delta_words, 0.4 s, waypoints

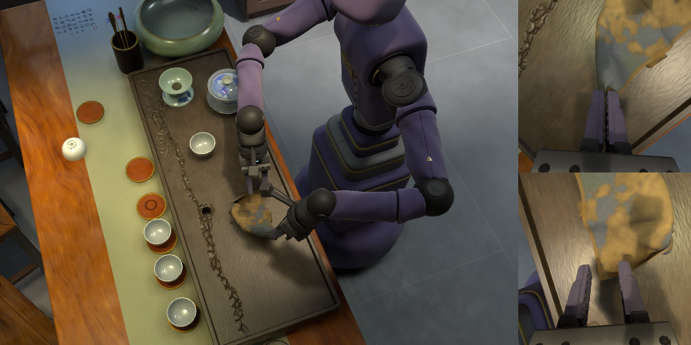R -4 1248 657, 9 84 -53, -99 0 -17, 26. L 40 1222 527, -49 87 3, 54 28 79, 2. Camera 1287, 0 87 49, 100 0 0

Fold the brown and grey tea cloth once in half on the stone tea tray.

R left 3 down 23 tipleft 1 L away 1 close 2
